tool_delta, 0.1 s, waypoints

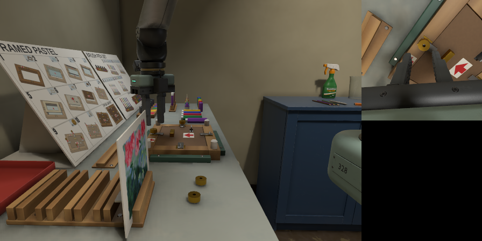R -72 147 619, 1 100 -1, 76 0 65, 32. Base. Camera 219, 0 23 97, 100 0 0

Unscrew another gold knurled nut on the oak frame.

R511505500500501514500 B500501500
